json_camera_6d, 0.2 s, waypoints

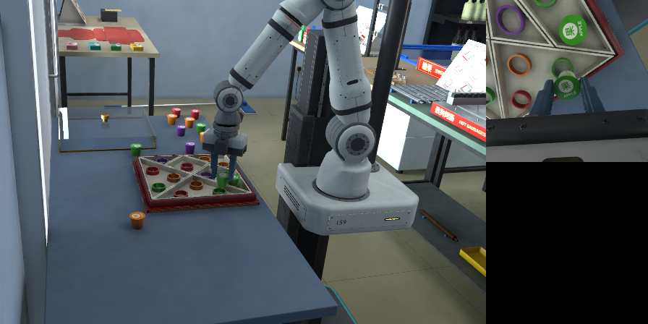R -56 35 1434, -8 91 40, 96 18 -21, 37. Base. Camera 1478, 9 -91 -40
{"arm": {"position": [-0.056, 0.035, 1.434], "rotation": [0.264, -0.371, 0.890, 0.961, 0.178, -0.211], "gripper": 0.037}, "base": [0.000, 0.000, 0.000]}

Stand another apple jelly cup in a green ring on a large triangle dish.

{"arm": {"position": [-0.061, 0.035, 1.442], "rotation": [0.264, -0.375, 0.888, 0.961, 0.182, -0.209], "gripper": 0.031}, "base": [0.000, 0.000, 0.000]}
